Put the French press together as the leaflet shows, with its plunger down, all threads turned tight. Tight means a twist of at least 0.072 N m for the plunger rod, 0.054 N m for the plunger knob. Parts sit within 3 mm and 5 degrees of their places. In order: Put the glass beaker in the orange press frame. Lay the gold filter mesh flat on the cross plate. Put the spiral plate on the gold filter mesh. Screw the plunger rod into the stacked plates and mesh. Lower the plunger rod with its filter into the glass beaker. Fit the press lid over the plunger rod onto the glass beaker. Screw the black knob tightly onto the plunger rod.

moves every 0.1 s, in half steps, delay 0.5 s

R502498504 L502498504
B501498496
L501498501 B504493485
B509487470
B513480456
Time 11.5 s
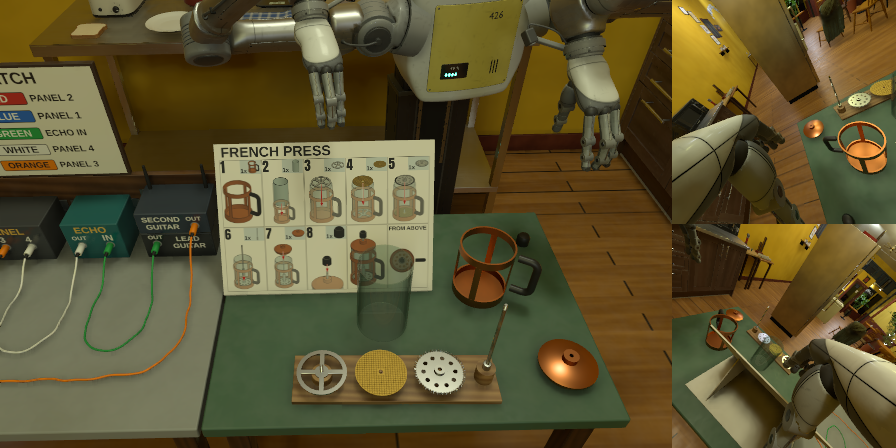C542 R493622469500600500522500402104t509490633i525612635m507613635r489613631e425615533 L602632448500600500478500597104t509510633i525388635m506387635r489387631e680586496

R494502498 B516474444
B518469435
B519466428
B519465425
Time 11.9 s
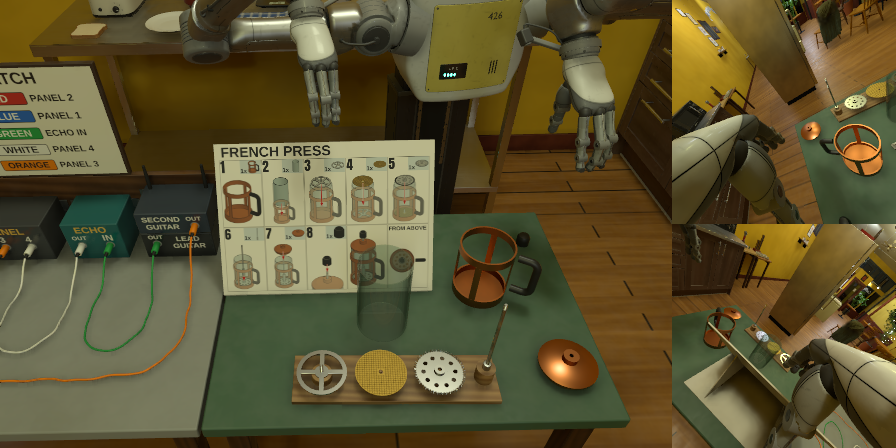C542 R487621471500600500518500402104t509490633i525612635m507613635r489613631e420615537 L595631445500600500482500598104t509510633i525388635m506387635r489387631e674586489

B519465425
B519467429
B517470435
B515475446
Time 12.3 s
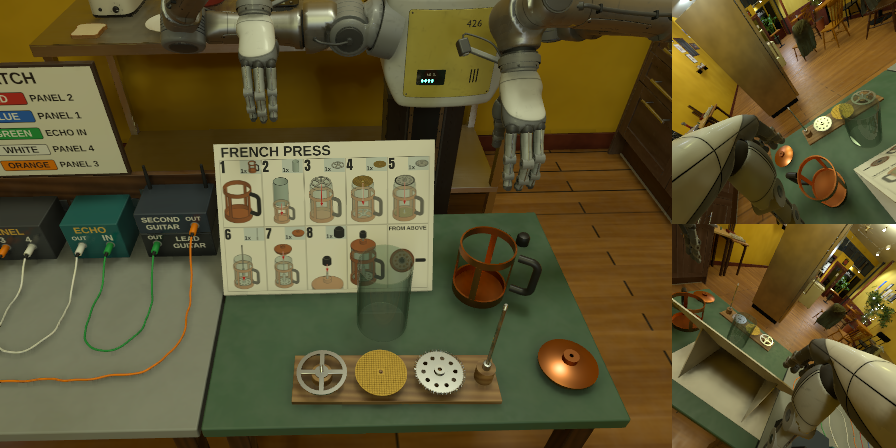C542 R456622478500600501500501400104t509490633i525612635m507613635r489613631e403615556 L557632433500600500500500600104t509510633i525388635m506387635r489387631e644586463

B512481458
B508488472
B503495487
hold
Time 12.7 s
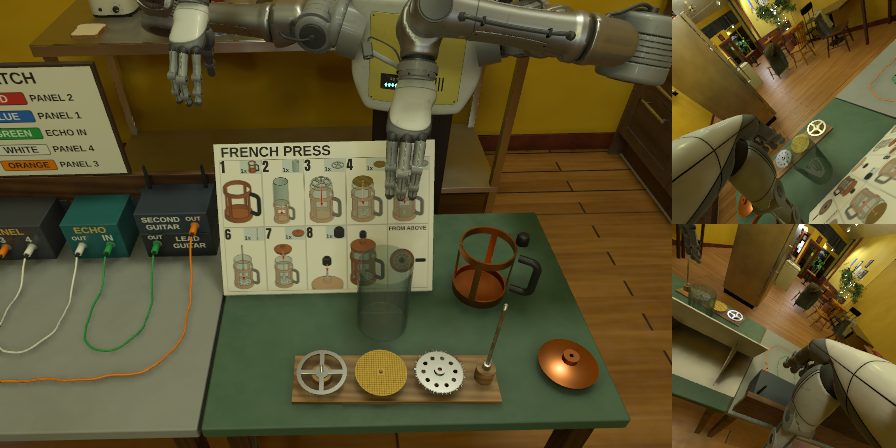C542 R423622495501600500479501402104t509490633i525612635m507613635r489613631e389615582 L513632430501600500521500598104t509510633i525388635m506387635r489387631e605586441

hold
hold
hold
hold
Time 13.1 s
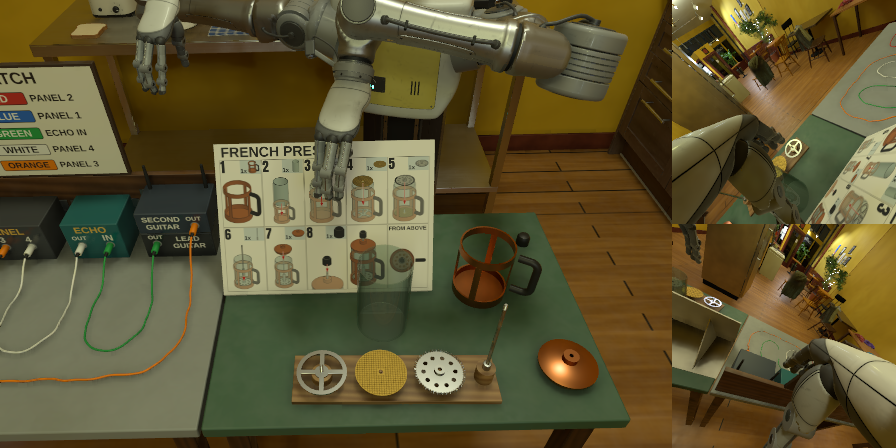C542 R411622504501600500470500405104t509490633i525612635m507613635r489613631e384615593 L495632431501600500530500596104t509510633i525388635m506387635r489387631e588586434

hold
L506498502
hold
hold
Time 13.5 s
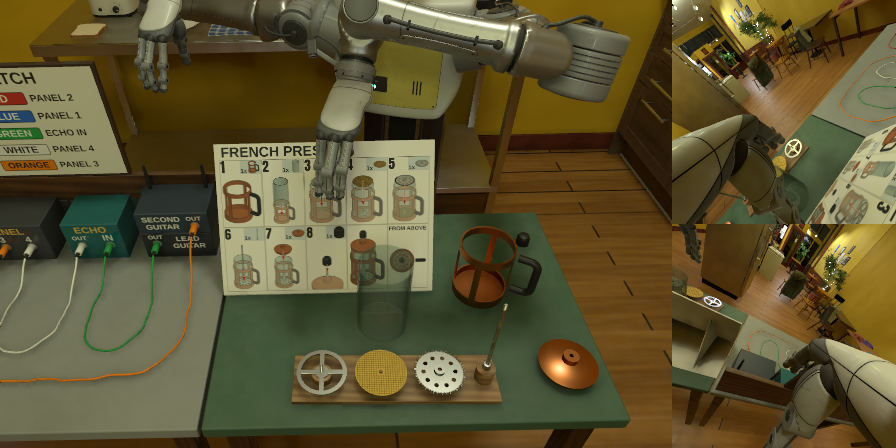C542 R412622504500600500470500404104t509490633i525612635m507613635r489613631e385615593 L496632431500600500529500596104t509510633i525388635m506387635r489387631e588586434

hold
L516512485500504500500
L531524466500510500500
L548538446500516500500
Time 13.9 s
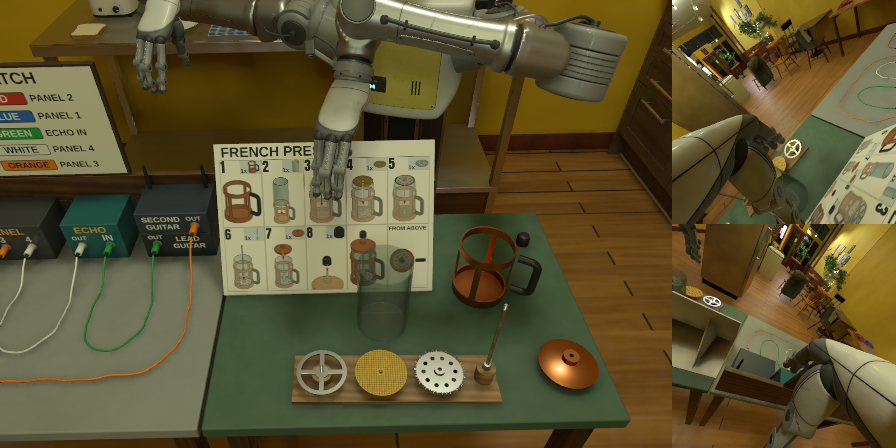C542 R412622504501600500470500404104t509490633i525612635m507613635r489613631e385615593 L496632431500600500529500596104t509510633i525388635m506387635r489387631e588586434

L556544437500518500500
L556546437499518501500
L549544442499518501500
L544538448500516500500
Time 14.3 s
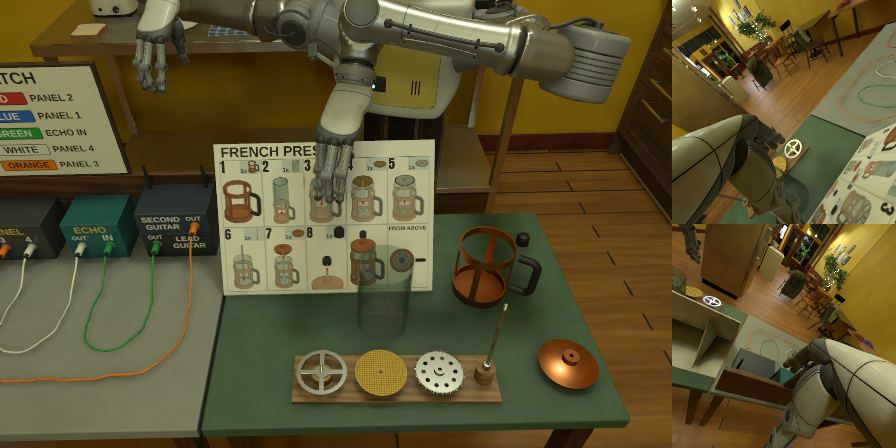C542 R412622504501600500470500404104t509490633i525612635m507613635r489613631e385615593 L498634428501600500533500595104t509510633i525388635m506387635r489387631e592588433

L538532454500512500500
L532526464499510501500
L525520474499508501500
L516510485
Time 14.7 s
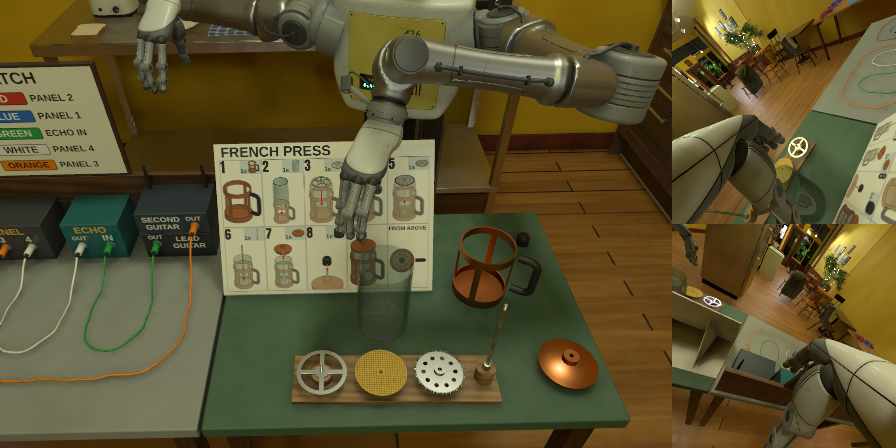C542 R412622504501600500470500404104t509490633i525612635m507613635r489613631e385615593 L509644414500600500545500589104t509510633i525388635m506387635r489387631e608597433

L508504494
hold
hold
hold
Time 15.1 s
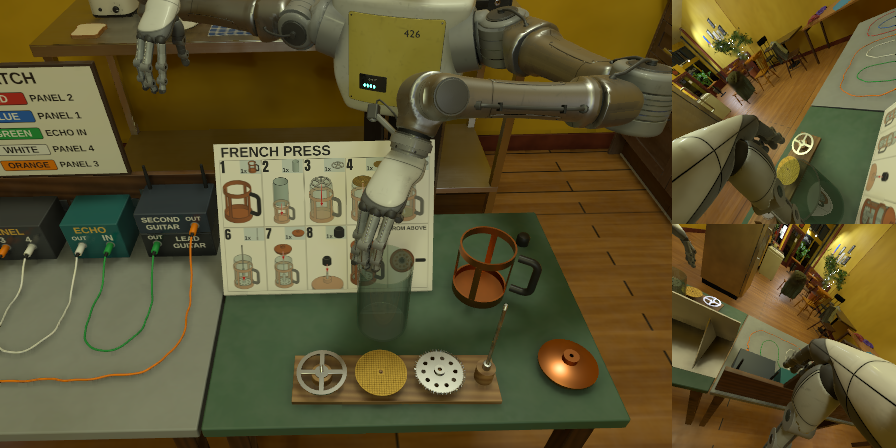C542 R412622504501600500470500404104t509490633i525612635m507613635r489613631e385616593 L514649407500600500552500586104t509510633i525388635m506387635r489387631e614601434

hold
hold
L503498503
L504496504
hold
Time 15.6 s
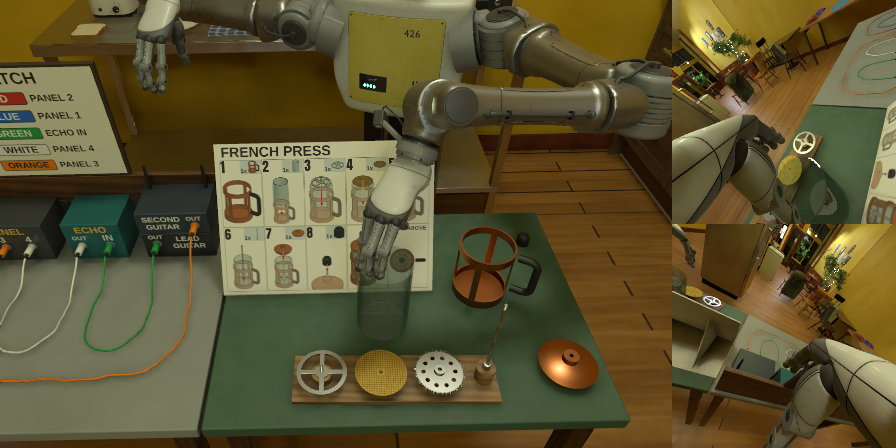C542 R412622504501600500470500404104t509490633i525612635m507613635r489613631e385616593 L516651405500600500552500585104t509510633i525388635m506387635r489387631e616602435

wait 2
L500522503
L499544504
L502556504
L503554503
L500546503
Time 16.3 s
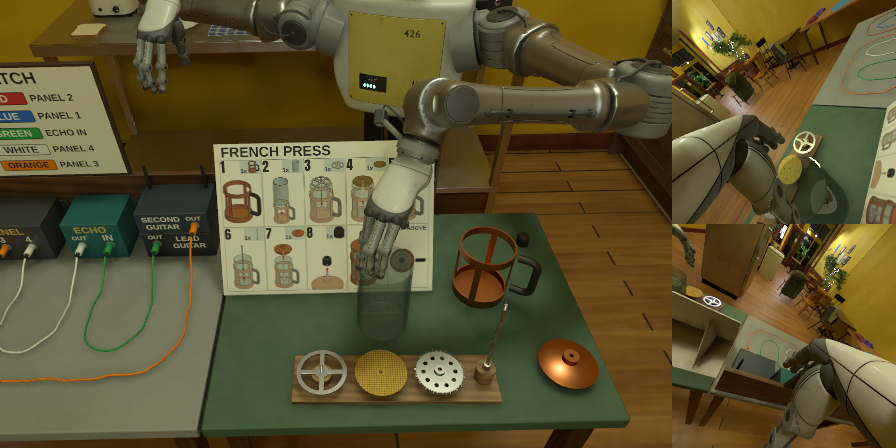C542 R412622504501600500470500404104t509490633i525612635m507613635r489613631e385615593 L516650405500600500552500585104t509510633i525388635m506387635r489387631e617602435

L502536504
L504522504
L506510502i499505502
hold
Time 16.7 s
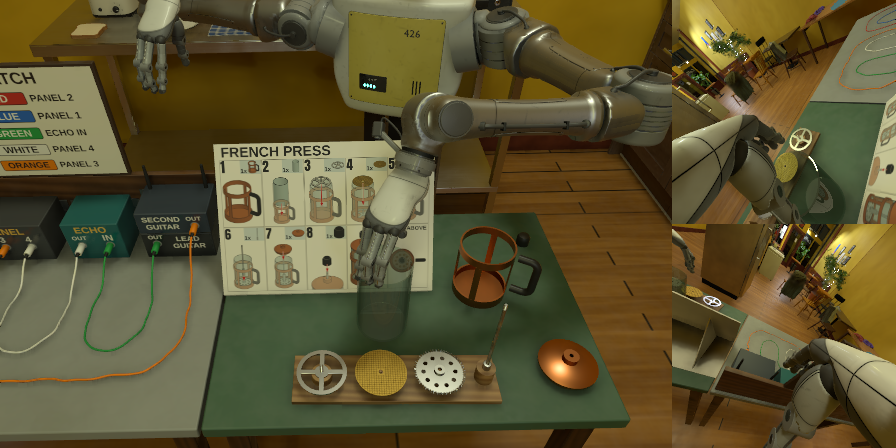C542 R412622504501600500470501404104t509490633i525612635m507613635r489613631e385615593 L516659406500600500552500585104t509510633i525388635m506387635r489387631e617607434

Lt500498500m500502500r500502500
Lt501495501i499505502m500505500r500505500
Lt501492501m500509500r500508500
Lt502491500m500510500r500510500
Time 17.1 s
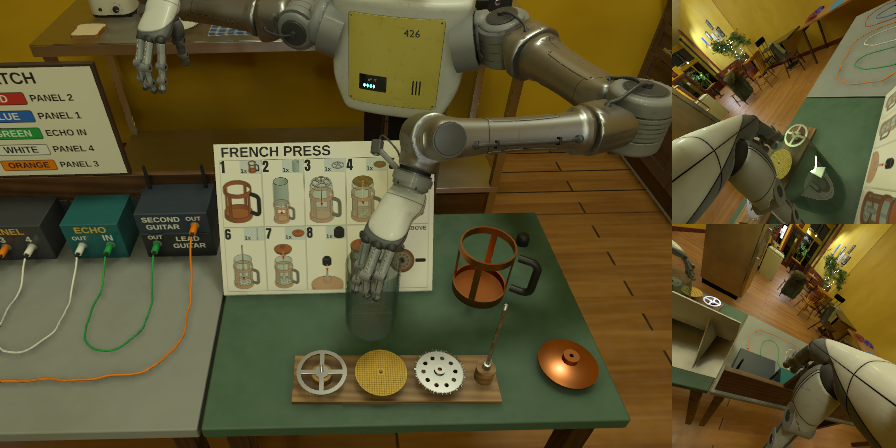C542 R412622504501600500470500404104t509490633i525612635m507613635r489613631e385615593 L515665406500600499553501585104t509510633i526382633m506387635r489387631e616610434

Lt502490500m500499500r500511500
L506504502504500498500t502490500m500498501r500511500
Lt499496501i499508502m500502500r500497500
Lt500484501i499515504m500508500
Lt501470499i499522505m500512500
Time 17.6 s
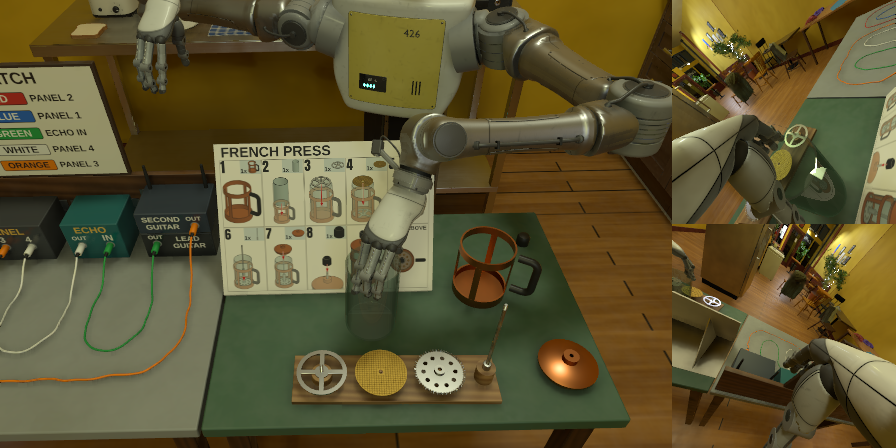C542 R412622504501600500470500404104t509490633i525612635m507613635r489613631e385615593 L515665406499600498553502585102t509505634i526383633m506391635r489392631e617610434

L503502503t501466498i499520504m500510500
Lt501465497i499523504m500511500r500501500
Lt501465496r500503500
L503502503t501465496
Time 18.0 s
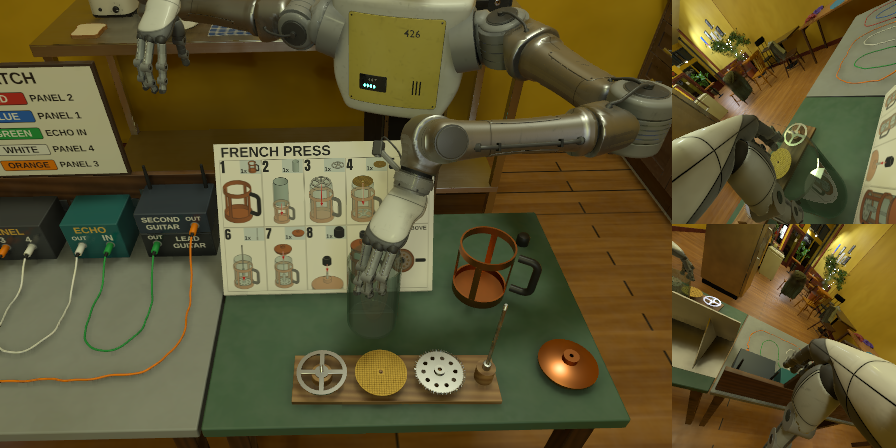C542 R412622504501600500470500404104t509490633i525612635m507613635r489613631e385615593 L515665406500600500553500585091t511497634i525387634m506394635r489400631e617610434

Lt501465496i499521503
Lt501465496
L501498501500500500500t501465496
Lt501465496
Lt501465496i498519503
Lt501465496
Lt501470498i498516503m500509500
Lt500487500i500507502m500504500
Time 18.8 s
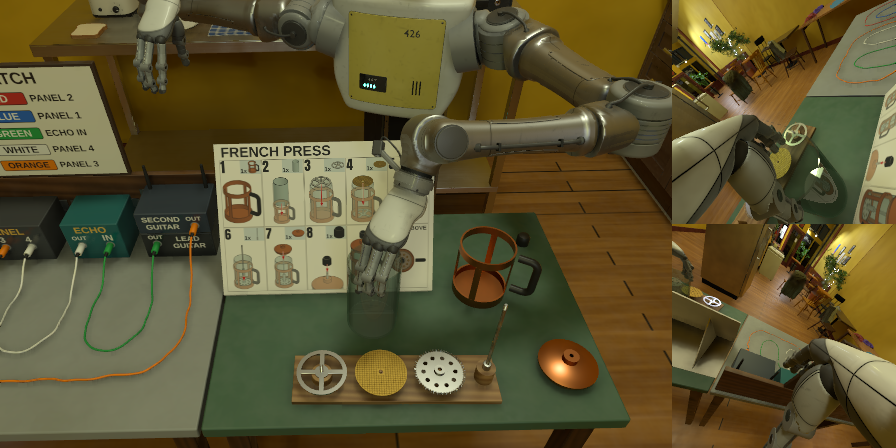C542 R412622504501600500470501404104t509490633i525612635m507613635r489613631e385615593 L515665406500600500553500585086t511496634i526391635m507397636r489399631e617610434

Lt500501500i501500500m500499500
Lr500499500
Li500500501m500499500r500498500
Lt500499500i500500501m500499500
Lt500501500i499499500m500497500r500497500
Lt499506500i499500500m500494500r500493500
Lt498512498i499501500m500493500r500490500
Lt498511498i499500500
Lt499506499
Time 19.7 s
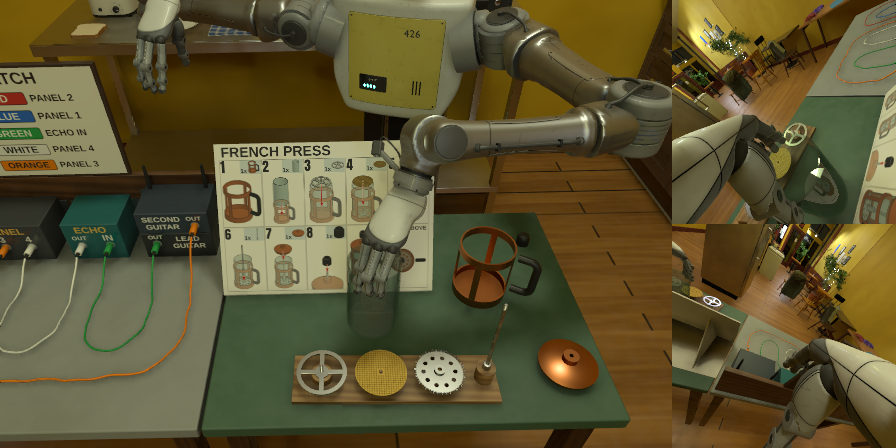C542 R412622504501600500470500404104t509490633i525612635m507613635r489613631e385615593 L515665406500600500553500585092t510499634i526387635m507395636r489397631e616610434

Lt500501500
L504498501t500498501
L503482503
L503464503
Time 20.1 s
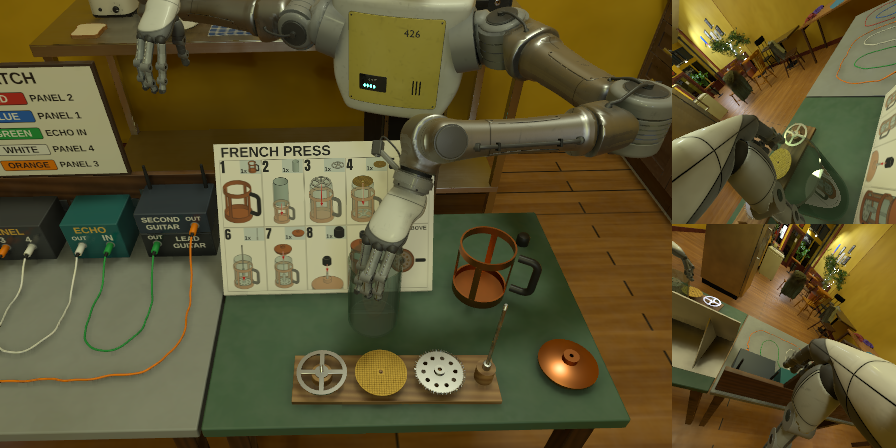C542 R412622504501600500470500404104t509490633i525612635m507613635r489613631e385615593 L515665406500600500553500585103t509508633i525389635m507389636r489389631e616610434

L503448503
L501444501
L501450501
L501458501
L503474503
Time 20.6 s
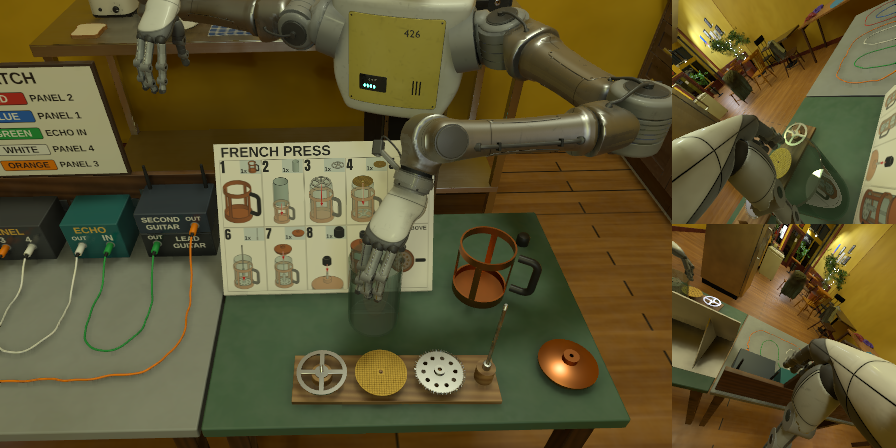C542 R412622504501600500470501404104t509490633i525612635m507613635r489613631e385615593 L516664406500600500553500585104t509511633i525388635m507388636r489387631e617609434

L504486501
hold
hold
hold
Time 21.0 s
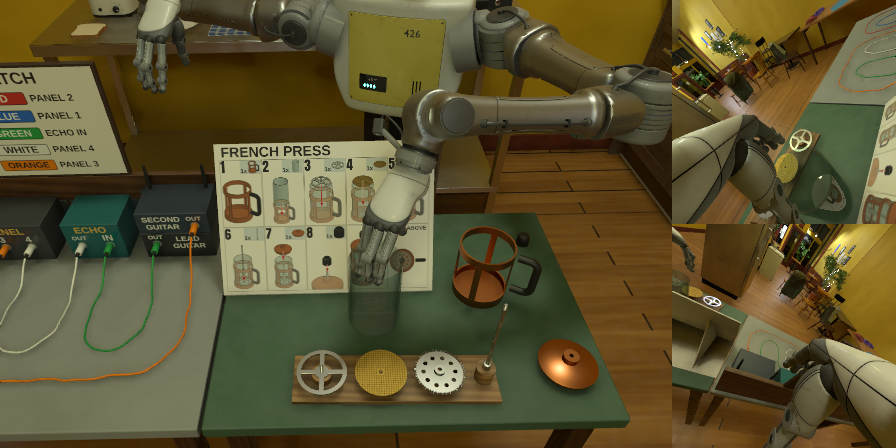C542 R412622504501600500470500404104t509490633i525612635m507613635r489613631e385615593 L515653406500600500553500585104t509510633i525388635m507388636r489387631e616603435

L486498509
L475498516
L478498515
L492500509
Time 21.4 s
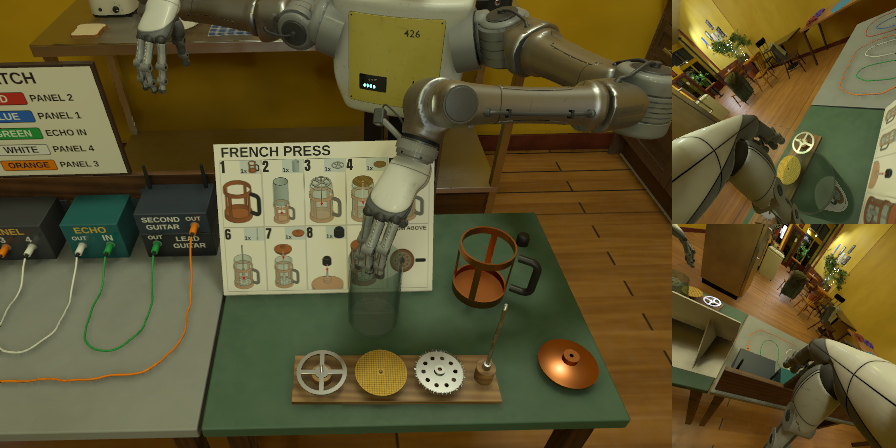C542 R412622504501600500470500404104t509490633i525612635m507613635r489613631e385615593 L516650406500600500553500585104t509510633i525388635m507388636r489387631e617602435

hold
hold
L501498501
hold
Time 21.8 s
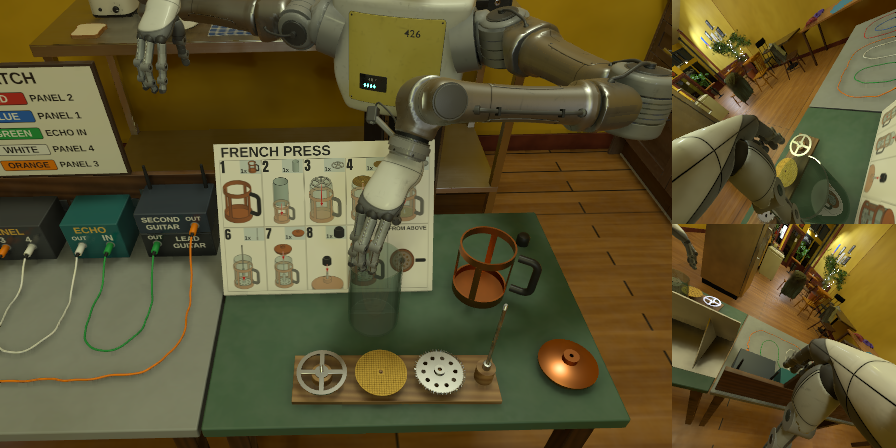C542 R412622504501600500470500404104t509490633i525612635m507613635r489613631e385615593 L512650408500600500553500585104t509510633i525388635m507388636r489387631e613602434

L501498501
hold
hold
hold
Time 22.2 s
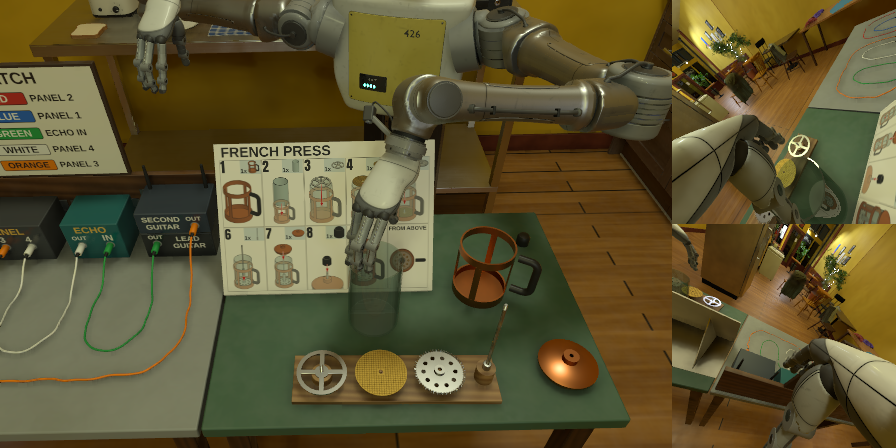C542 R412622504500600500470500404104t509490633i525612635m507613635r489613631e385615593 L511650408500600500553500585104t509510633i525388635m507388636r489387631e613602434

L503522503
L503544503
L503556503
L504552501
L503546503
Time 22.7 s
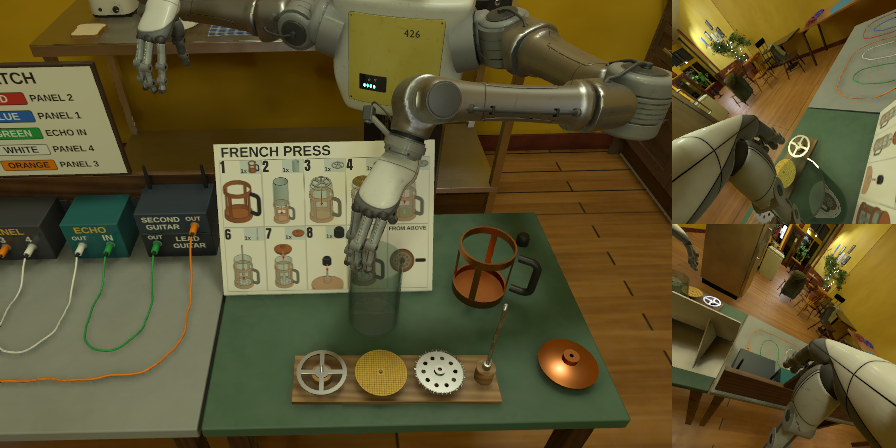C542 R412622504501600500470500404104t509490633i525612635m507613635r489613631e385615593 L511650408500600500553500585104t509510633i525388635m507388636r489387631e613602434

L503536503
L503520503
hold
hold
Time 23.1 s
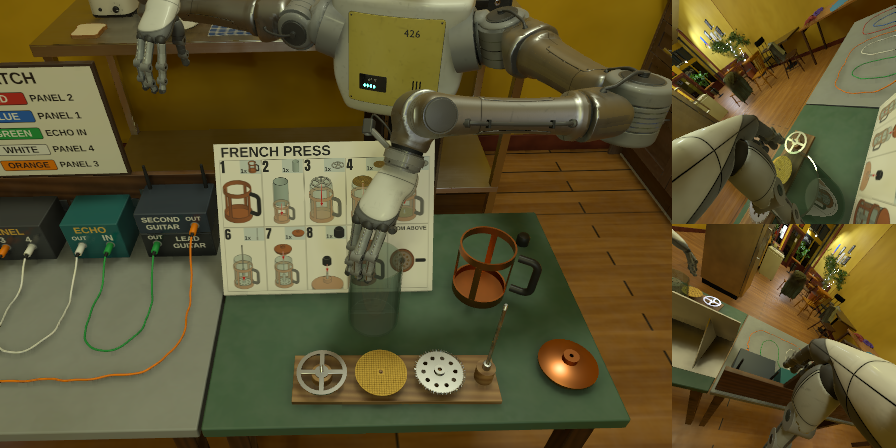C542 R412622504501600500470501404104t509490633i525612635m507613635r489613631e385615593 L511659408500600500553500585104t509510633i525388635m507388636r489387631e613607433

Li500503500m500503499r500504500
Li500506500m500507499r500507500
Li500505500m500509500r500510500
Li500497499m500510500r500510500
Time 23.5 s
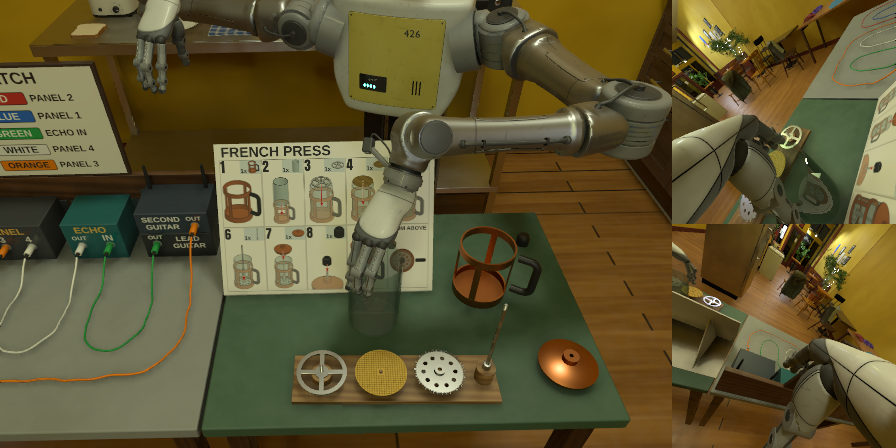C542 R412622504501600500470500404104t509490633i525612635m507613635r489613631e385615593 L512666409500600500553500585104t509511633i525388635m507388636r489387631e613610433

Lm500511501r500511500
Lt500485503i500507501m500504500r500502500
Lt501470504i499519502m500505500
Lt501457503i499524502m500508500
Lt500464502m500512500r500507500
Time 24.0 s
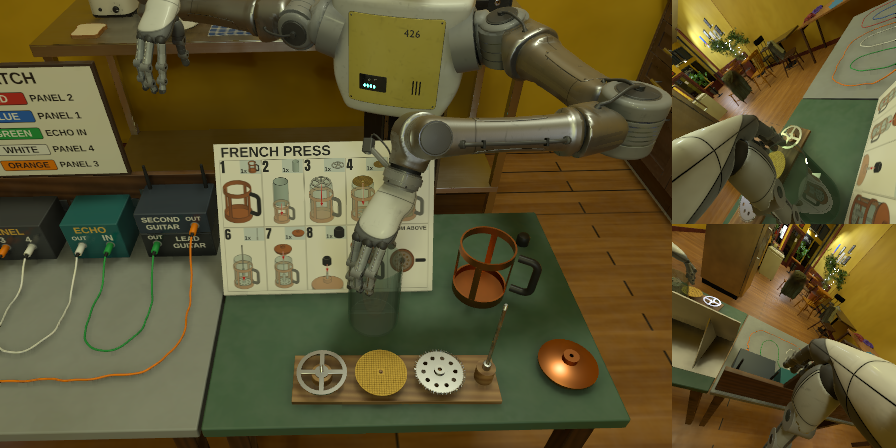C542 R412622504501600500470501404104t509490633i525612635m507613635r489613631e385615593 L512666408500600500553500585100t509510633i524394636m507395635r489395631e613610433

Lt500467501i499518501m500516500
Lt499468500i499519501r500509501
Lt499468500m500516499
Lt499468500i499518501r501508500
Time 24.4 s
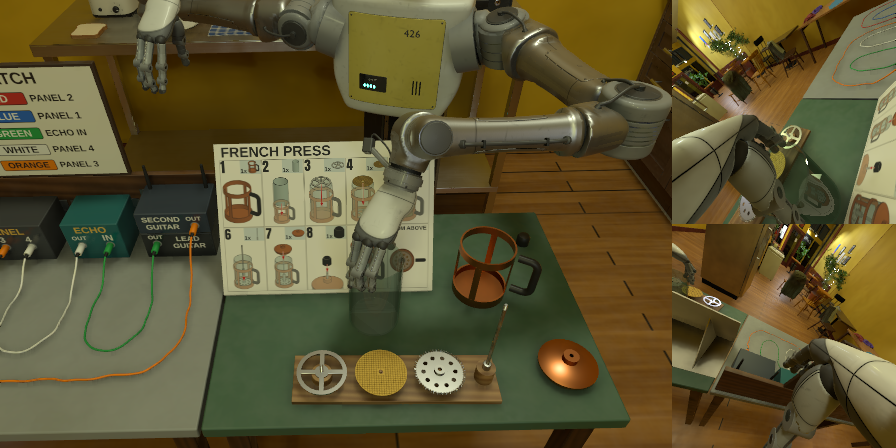C542 R412622504501600500470500404104t509490633i525612635m507613635r489613631e385615593 L512666409500600500553500585092t509506634i524398637m507396635r489399631e613610433

L504484501t499467501i499517501r501507500
L509458502t499467501m500514500
L523432510499500501500t499467501
L548416521496500502500t499466501
L567412527495500503500t498467501m499514499
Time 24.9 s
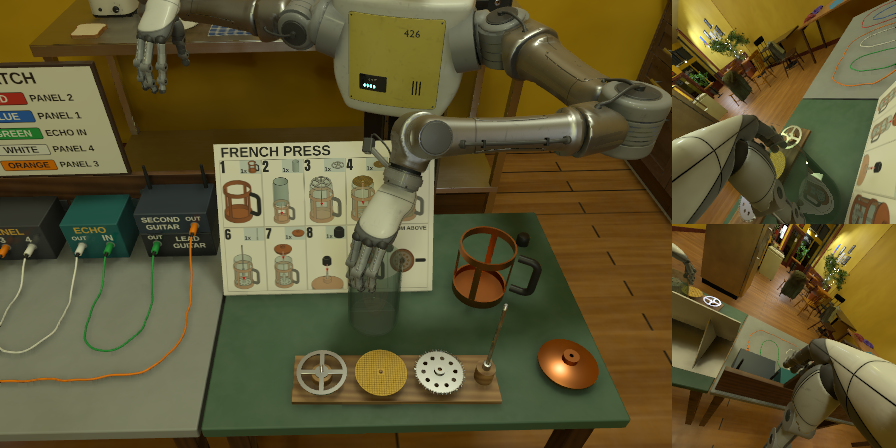C542 R412622504501600500470500404104t509490633i525612635m507613635r489613631e385615593 L512666408500600500553500585089t510503634i525399636m507396635r488400632e613610433

L575414529495500503500t498467501
L578420532495500503500t498467501
L583426533495500503500t498467501
L589436536495500503500t498467501
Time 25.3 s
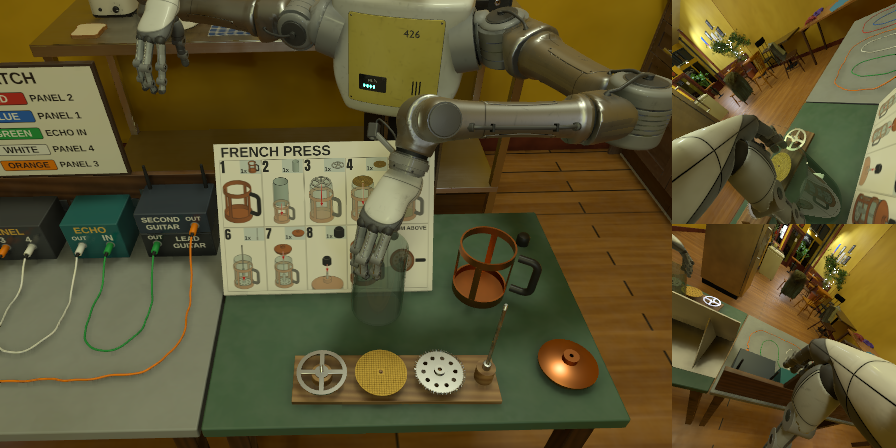C542 R412622504501600500470501404104t509490633i525612635m507613635r489613631e385616593 L516654410499600499552502585089t510503634i525399636m507396636r489400631e618604435

L597448538495500503500t498467501
L599462539495500503500t498467501
L599474539495500503500t497467501
L591484536t497467501
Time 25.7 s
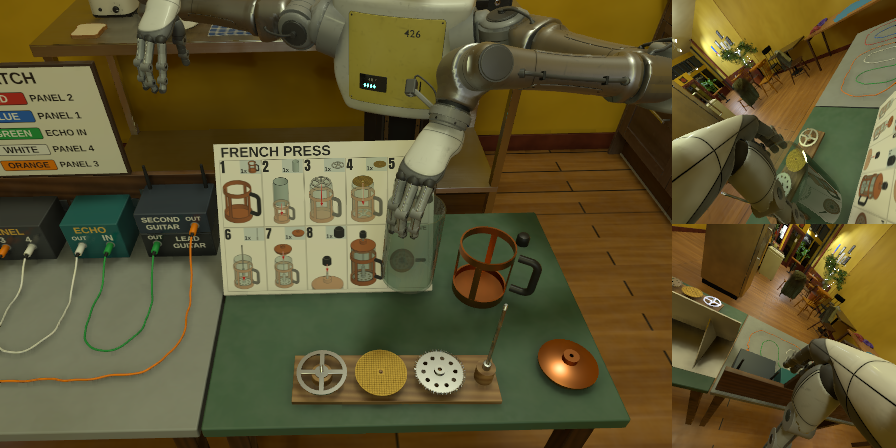C542 R412622504501600500470500404104t509490633i525612635m507613635r489613631e385616593 L530640415497600494552507585089t510503634i525399636m507397635r489400631e630597441

L581492532497500503500t497467501
L567498527t497467501
L552498522497500500500t497467501r501507500
L535498515t497467501
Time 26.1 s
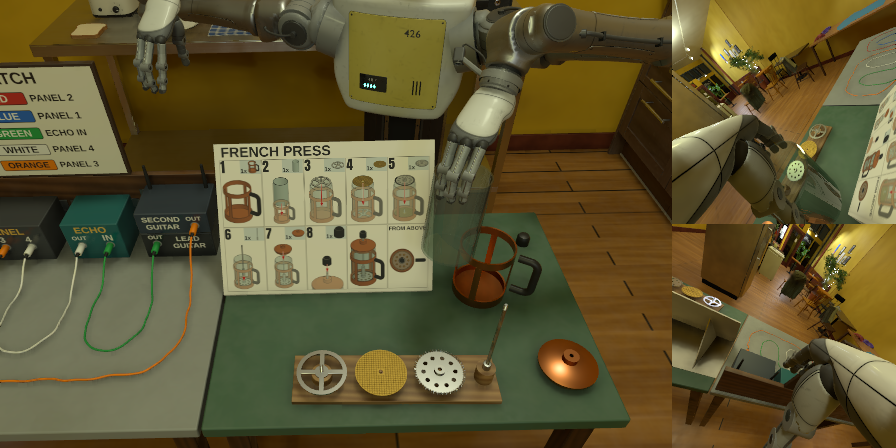C542 R412622504501600500470500404104t509490633i525612635m507613635r489613631e385616593 L552630424493599489552513584089t510503634i525399636m507397635r489400632e655590461

L519498506500500500500t496467501
L507498504t496467501
L503498503t496467501
Lt496467501
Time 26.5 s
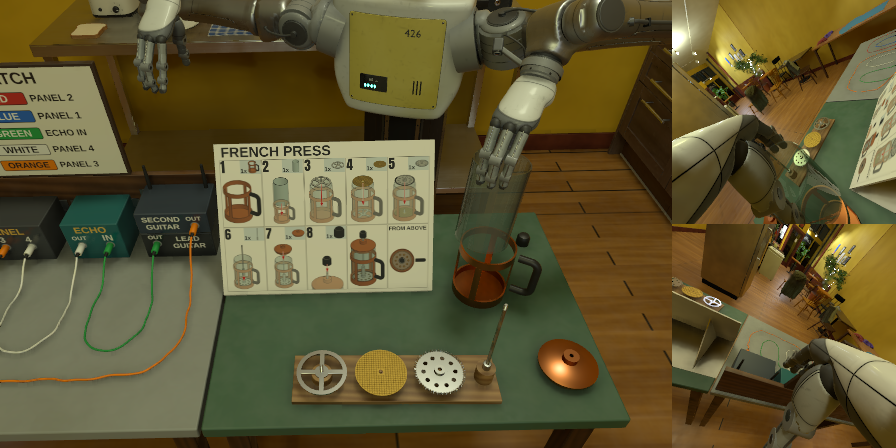C542 R412622504501600500470500404104t509490633i525612635m507613635r489613631e385615593 L566629429492599487552515584089t510503634i525399636m507397635r489400631e667587479

Lt496467501
Lt496467501
Lt496467501
Lt495467501
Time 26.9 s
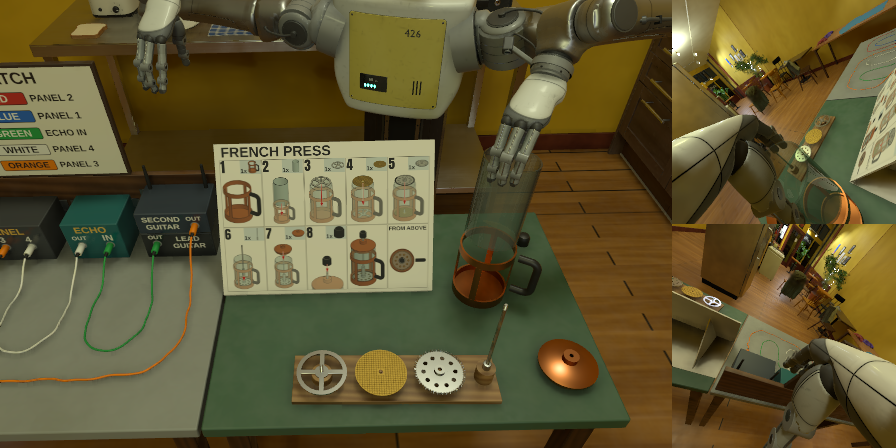C542 R412622504501600500470501404104t509490633i525612635m507613635r489613631e385615593 L568629430492599487552515584089t510503634i525399636m507397635r489400631e669587483

Lt495467501m500513500
Lt495467501
L501500501t495467500m500513499
L500506500t495467500
L499510499t495467500
L499508499t495467501
L500508500t495467501
L501508501t494467501
L503508503t494467501
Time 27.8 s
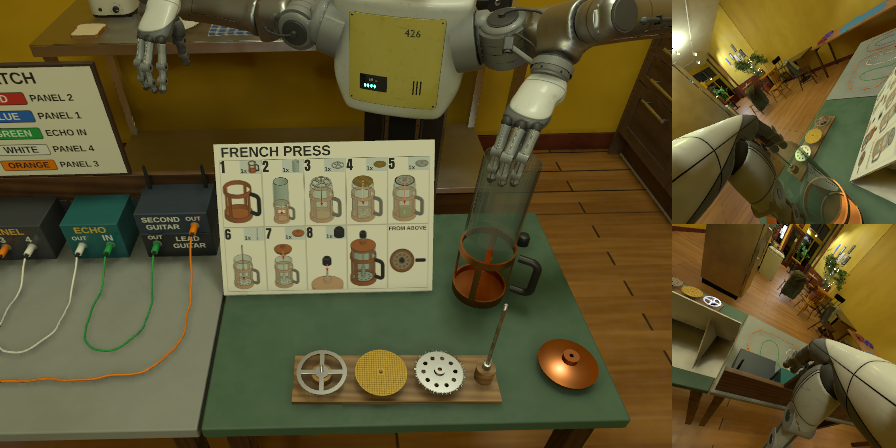C542 R412622504501600500470500404104t509490633i525612635m507613635r489613631e385615593 L568630430492599487552515584089t510503634i525399636m507397635r489400631e669587483

L503506505t494467501
L505506507t494467500
L503506505t494467500
L503506503501500499500t494467500
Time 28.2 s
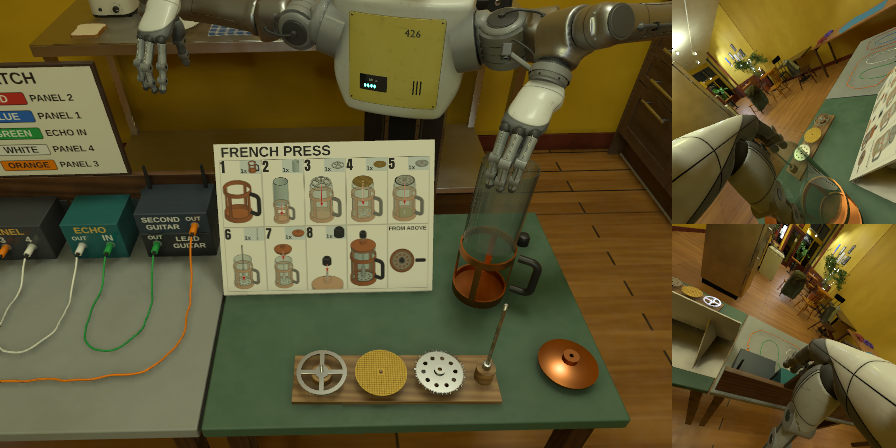C542 R412622504501600500470501404104t509490633i525612635m507613635r489613631e385615593 L568632429492599487552515584089t510503634i525400636m507397635r489400631e669587482

L500506500505500497500t494467500
L497504495507500495500t494468501
L495502493507500495500t494468501
L495502493507500495500t493468500
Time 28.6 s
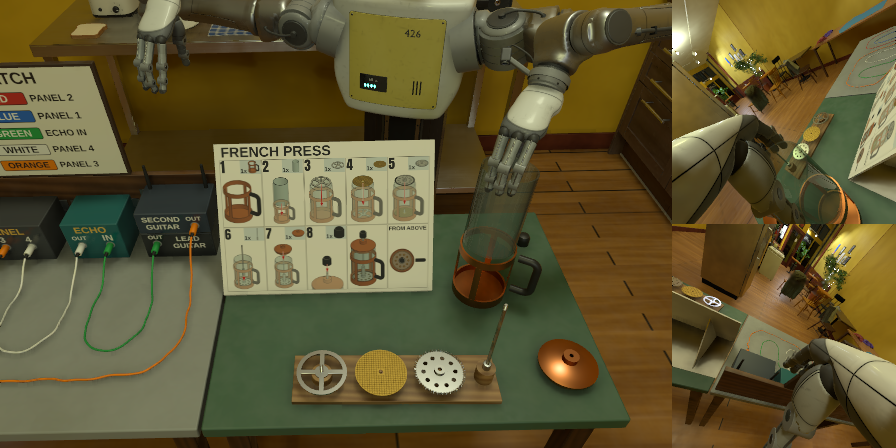C542 R412622504501600500470500404104t509490633i525612635m507613635r489613631e385615593 L568635430492599487552515584089t510503634i525400636m507397635r489400631e669588483

L495502493507500495500t493467500
L497502492507500495500t493467500
L494504492507500495500t493468500
L495504493505500497500t493468500
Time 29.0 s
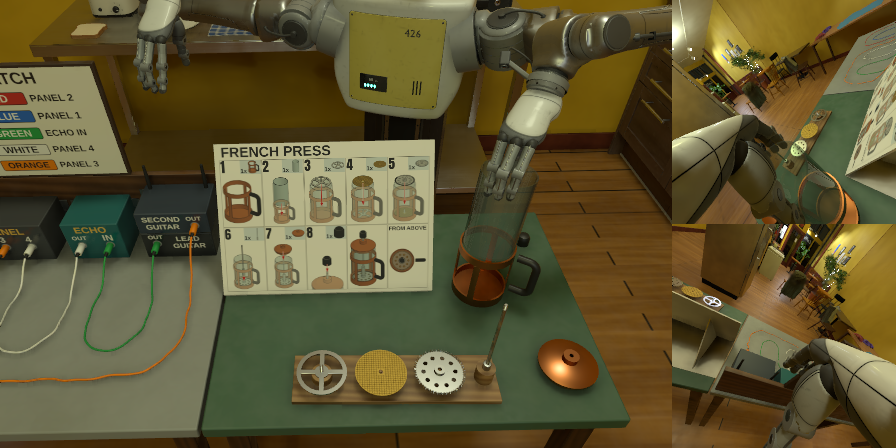C542 R412622504501600500470500404104t509490633i525612635m507613635r489613631e385615593 L568636429494599491552511584089t510503634i525400636m507397635r489400631e668589479

L495504493505500497500t493468500
L498502496504500496500t493468500r501507500
Lt493468500
Lt493468500
